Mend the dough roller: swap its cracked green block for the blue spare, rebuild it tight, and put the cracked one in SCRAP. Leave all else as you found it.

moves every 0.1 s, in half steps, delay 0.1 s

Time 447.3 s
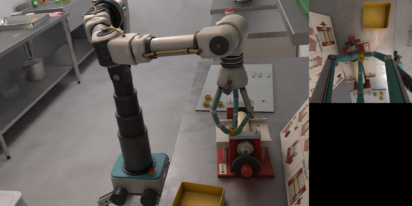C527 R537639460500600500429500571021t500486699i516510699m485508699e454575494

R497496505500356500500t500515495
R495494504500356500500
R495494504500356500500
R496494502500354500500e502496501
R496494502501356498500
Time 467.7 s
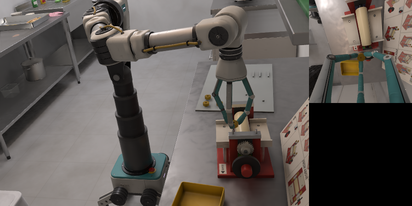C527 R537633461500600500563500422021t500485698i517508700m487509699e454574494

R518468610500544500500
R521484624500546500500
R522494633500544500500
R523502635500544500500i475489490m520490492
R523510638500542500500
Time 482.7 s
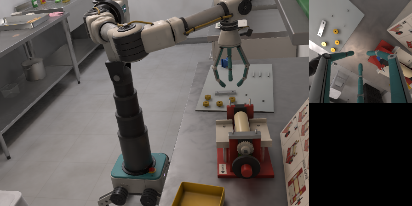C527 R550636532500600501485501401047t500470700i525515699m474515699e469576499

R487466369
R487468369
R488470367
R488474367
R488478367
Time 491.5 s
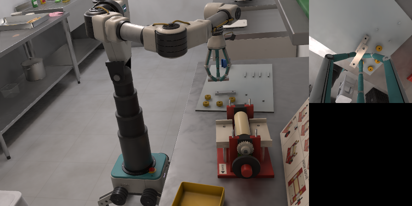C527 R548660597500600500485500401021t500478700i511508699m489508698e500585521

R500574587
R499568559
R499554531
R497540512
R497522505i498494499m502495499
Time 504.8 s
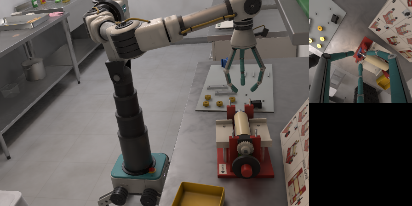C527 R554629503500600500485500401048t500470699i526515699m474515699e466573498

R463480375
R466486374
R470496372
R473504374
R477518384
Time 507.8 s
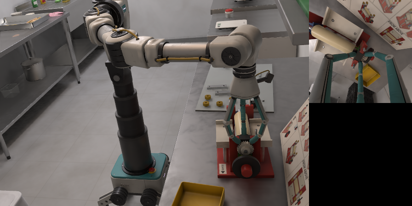C527 R545646457500600500485500401030t500477699i518511700m482511700e464579497

Rt500499500i496497500m499500500
Ri496497500
Rt500499500i496497500
Ri499498499m501499499
Rt500505499i494495497m507496498
Rt500508498i491494496m510494497
hold
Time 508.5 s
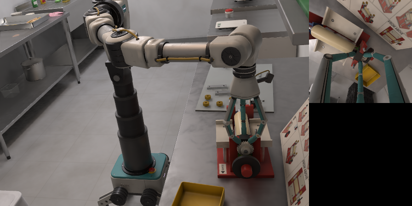C527 R545646457500600500485500401027t500476699i514509699m483510699e464578497

Rt500507499i494494498m504496499
Ri495493498m502495499
Rt500507498i496493498
hold
hold
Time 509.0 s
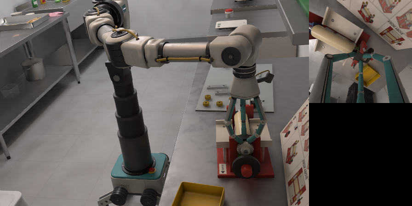C527 R545646457500600500485500401022t500477699i511509698m488509698e464578497

R497478505
R497456505
R498432506i497492499m502494499
R498418511
R499406533
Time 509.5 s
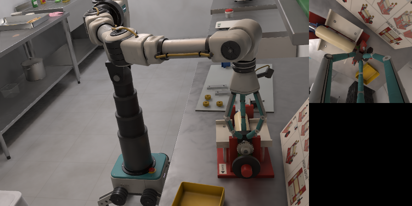C527 R545639457500600500485500401022t500477699i511508699m487508698e464575497

R499402559e494462501
R499414591i497493498m501495499
R500432615
R500456630
R502474638
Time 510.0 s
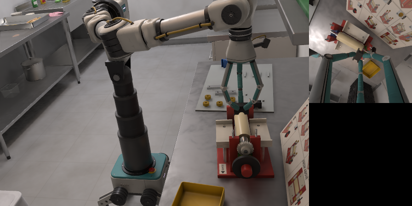C527 R545623470500600499485499401022t500476699i511508699m487508698e461570497

R501488643
R501498643
R501504643
R502510641e509506504
R501514643e514506504
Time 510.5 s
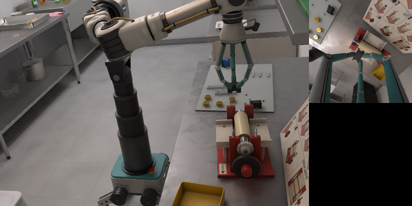C527 R546621502500600499485499401022t500476699i510508699m487508698e460571496

R502518641i498493498m500495499e522504507
R502522641
R501526640
R501528640
R502530638
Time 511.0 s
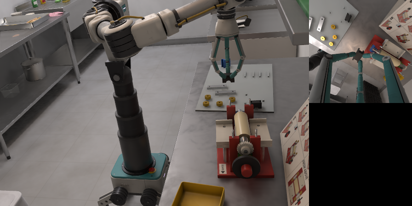C527 R546625528500600499485499401022t500476699i510508699m486507699e466572498

R502532638
R502534638e554506527
R503536636501500498500e562506534
R501538635
R501540635
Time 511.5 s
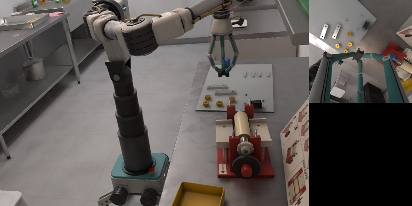C527 R547633556500600499485499401022t500476699i510508699m486507698e478573504

R501542635
R501544635
R501546633
R501548633
R502550631
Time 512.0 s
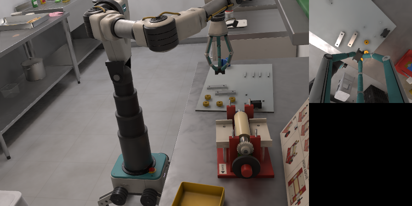C527 R548642584500600499485499401022t500476699i510508699m486507698e494577515

R502554631
R502556631e567526583
R501560628
R501562625
R502568616
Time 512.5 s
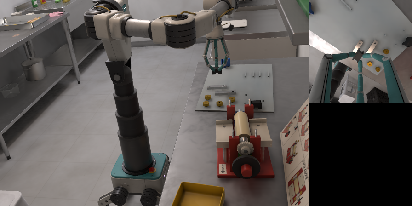C527 R549654611500600499485499401022t500476699i510508699m486507698e509582533

R499572605
R500568579
R498560549
R499544523
R499532509
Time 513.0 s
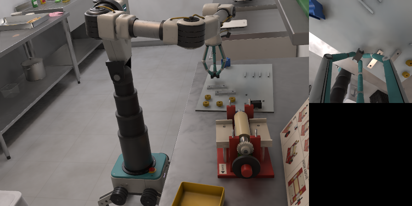C527 R549669631500600499485499401022t500476699i510508699m486507698e518590549

hold
Rt500506499i499495499m501497499
Rt500502500i500498500m500499500
Rt500499500i501500500m499500500
Ri501501500m498501500
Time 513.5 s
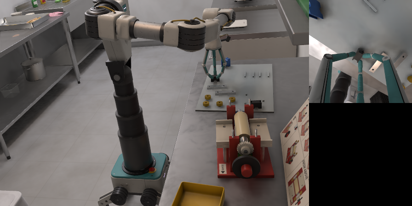C527 R549673632500600500485500401023t500475699i510508699m486507698e518593550

Rt500499500i502501500m498501500
Rt500498500i503501500m497501500
Rt500494500i507503500m493504500
Rt500492500i513506500m490506501
Rt500496500
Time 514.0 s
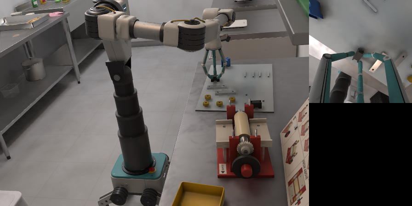C527 R549673632500600500485500401036t500469699i516511699m480511699e518593550

Rt500501500i507503500
Rt500503500
R499490502500502500500t500496500i507504500m494504500
R497472501500504500500t500489500i511506500m489507500
R498452484500512500500i510506500m490506500
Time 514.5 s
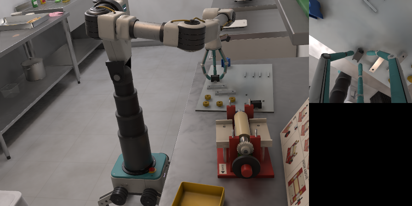C527 R549672632500600500484500401055t500465699i529517699m471516700e518592549

R497434457500524500500t500494500
R497428426500534500500
R496430398500540500500
R495436381500542500500
R494440371499540502500
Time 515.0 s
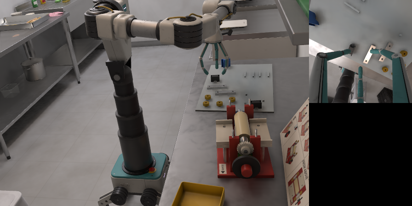C527 R549661621500600500468500405072t500457699i537522699m463521699e514586540

R495446367499538502500
R495448367499538502500
R496452365497536501500
R496454365498536499500e416474417
R494456364498536499500
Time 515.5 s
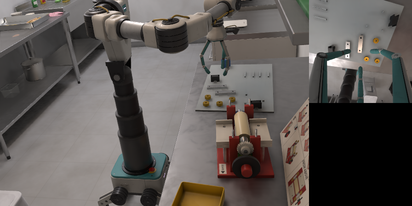C527 R548650593500600500442500418072t500457699i537522699m463521699e499581520

R494460364500536500500
R494460364499536502500
R496462362499536502500
R496464362499534502500
R494464361497534501500
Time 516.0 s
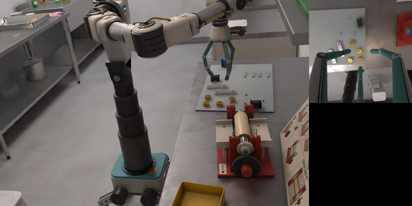C527 R548641564500600500423500436073t500457699i537522699m463521699e481577506

R494466361498536499500e430488465
R496468362498536499500e432486469
R496470362500536500500
R494472361499536502500
R495474360497538501500
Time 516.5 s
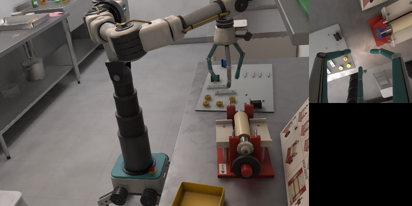C527 R547635534500600501409500458073t500457699i537522699m463521699e467575498

R495476360497538501500
R495480360498538499500
R495484360498540499500
R494490364498542499500
R496500370498544499500
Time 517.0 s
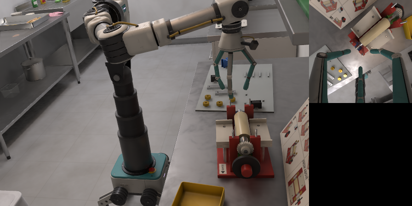C527 R547631504500600501401500485073t500457699i537522699m463521699e459574496

R496510391497542501500
R496520423497536501500
R497520457497526501500
hold
R497504498498506499500
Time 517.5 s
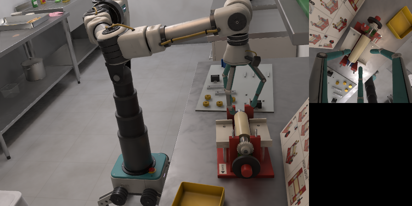C527 R546633482500600500401500513073t500457699i537522699m463521699e459575496

hold
R498498503
hold
R499500504
R499516504
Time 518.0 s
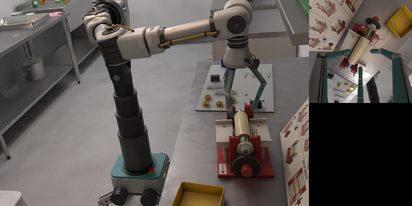C527 R546634481500600500401500515073t500457699i537522699m463521699e458575495

R499534504
R499556504
R499570504e498520499
R499576504e498522499
R498574503e503522499
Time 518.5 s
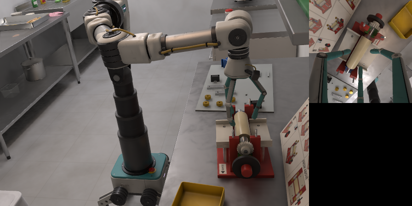C527 R546646482500600500401500515073t500457699i537522699m463521699e458578495

R498562503
R499544502t500503500i498498500m502499500
R498526503t500505500i496497500m504498500
Rt500505500
Rt500505500i496498500m504497500
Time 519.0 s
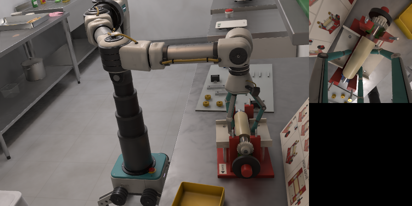C527 R546655482500600500401500515066t500461699i534520699m466520700e458581495

Rt500505500i496498500m504497500
Rt500505500i496498500m504497500
R496496502t500505500i496498500m505498500
Rt500505500i496498500m505498500
Rt500499500i496497500m505497500
